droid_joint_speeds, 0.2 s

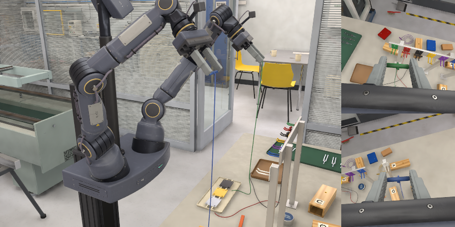R joints 10 21 67 56 109 -94 37, 535 -210 1452, 69 -14 -71, -20 -98 0, 39. L joints 25 28 88 65 100 -93 40, 549 222 1413, 70 12 -70, 17 -99 0, 39. Torso joints 581. Base. Camera 880 -1022 1634, -48 81 -34, 86 50 -2

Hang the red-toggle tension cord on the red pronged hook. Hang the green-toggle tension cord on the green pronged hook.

[0.01, 0.00, 0.00, 0.00, 0.00, 0.00, 0.00, 0.74, 0.74, 0.16, 0.23, 0.71, 0.05, 0.62, 0.14, 0.74, 0.000, 0.000, 0.000, 0.00]
